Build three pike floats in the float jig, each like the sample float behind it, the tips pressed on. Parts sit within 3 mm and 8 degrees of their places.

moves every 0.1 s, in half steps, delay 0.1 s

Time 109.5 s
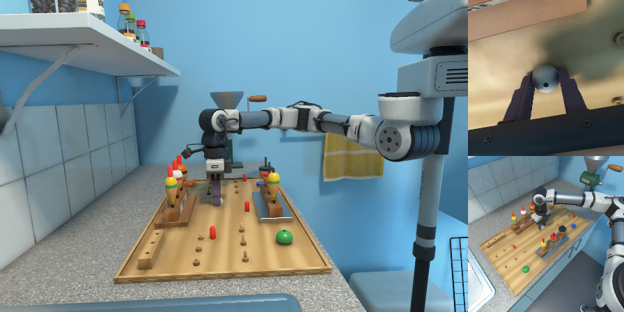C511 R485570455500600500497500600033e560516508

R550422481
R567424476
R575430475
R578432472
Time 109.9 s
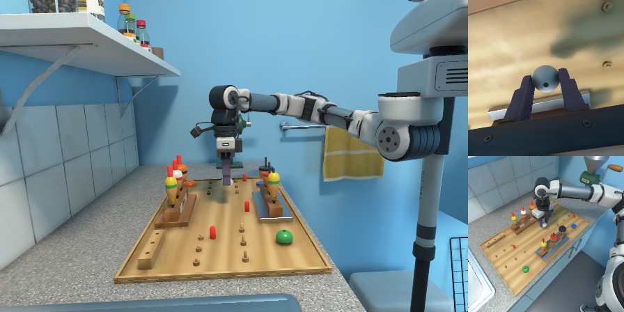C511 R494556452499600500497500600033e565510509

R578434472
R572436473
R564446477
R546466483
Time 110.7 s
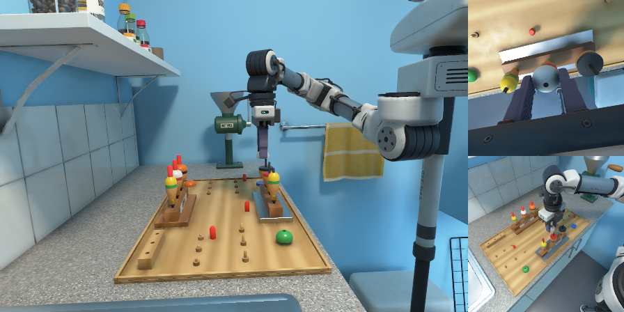C511 R517538444500600500497500600033e576500511

hold
R514506501
R527510501
R524514501
R513518500e512502504
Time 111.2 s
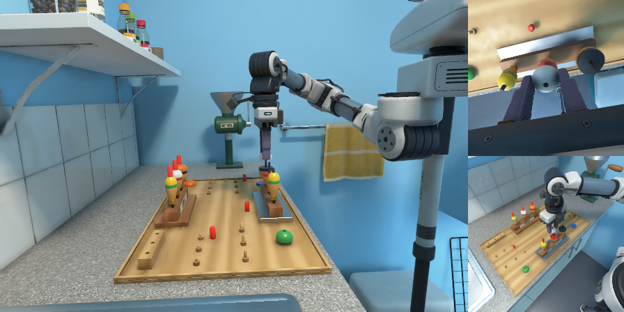C511 R520540444500600500497500600033e578502512

R503526500
R500530500
R500534500
R502534501500500500514
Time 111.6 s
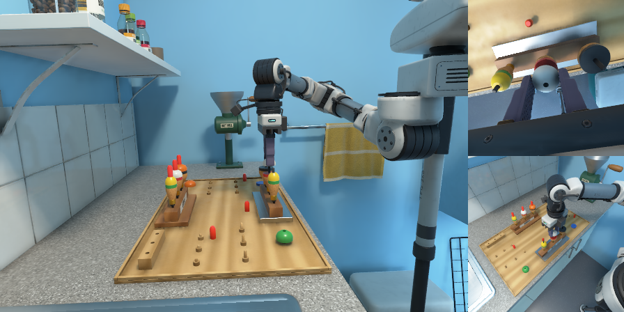C511 R521544444500600500497500600033e579503513

R500522500
R500508500
hold
hold
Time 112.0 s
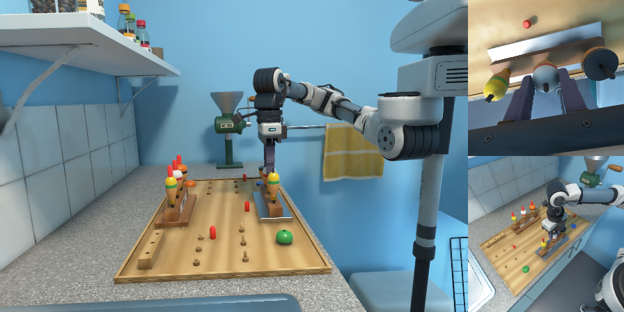C511 R521549444500600500497500600038e579505513

hold
hold
hold
R491476505500502500500
R479456511500504500500
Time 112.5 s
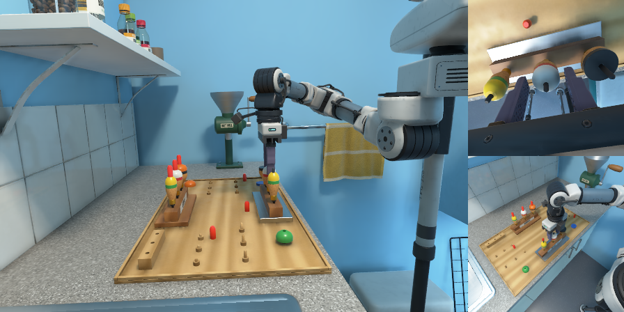C511 R521549444500600500497500600047e579504513

R452466526500510500500
R427494542500514500509
R411516555500518500500
R409526561500518500500
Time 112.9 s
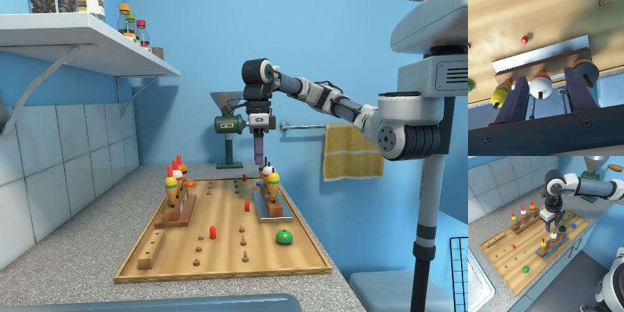C511 R512543449500600500503500600047e576503512

R409530564502518501500
R411532568502520501500
R412532571500520503500
R415532576500520503500
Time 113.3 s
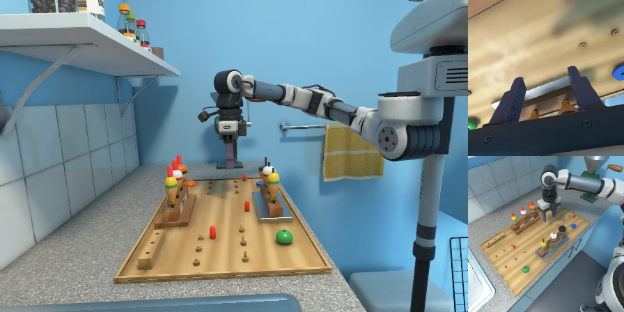C511 R494549462501600500516500599056e569506510

R418530578502518501500
R421530581500518500500
R423532585500520500500
R427532587502520501500
